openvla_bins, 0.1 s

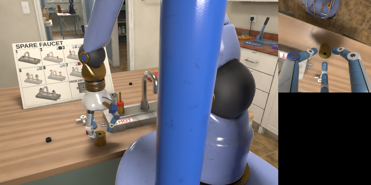R -130 122 692, 0 91 42, -98 9 -18, 46, tips 0 -31 147, 27 15 147, -27 16 147. Base. Camera 1290, -1 -91 -41

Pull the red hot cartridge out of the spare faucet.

129 118 126 128 133 130 89 128 128 128 128 128 128 129 128 128 128 128 128
